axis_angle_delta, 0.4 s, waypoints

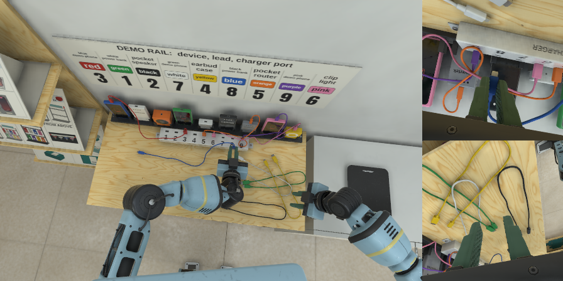R 461 -270 130, 8 42 -90, -98 18 0, 30. L 633 -35 89, 91 0 -42, 1 100 2, 11. Base. Camera 339 19 1123, 30 3 -95, 11 -99 0

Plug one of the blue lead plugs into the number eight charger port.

right position: -0.1 0.0 0.0
left position: 0.2 -0.2 -0.6; rotation: -0.97 0.24 0.06 0.4; gripper: 0.0
base: 0.0 0.0 0.0
